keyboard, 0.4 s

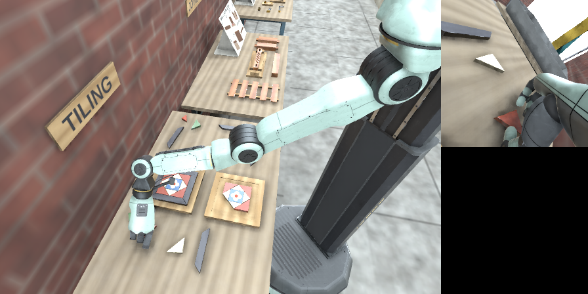R -269 887 389, -24 97 -3, 13 0 -99, 28, tips 22 24 129, 22 89 130, 8 52 89, -13 48 80. Base. Camera 894, 0 74 68, 100 0 0

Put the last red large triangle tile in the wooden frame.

> x3 thumb 0 3 0 index 0 -2 0
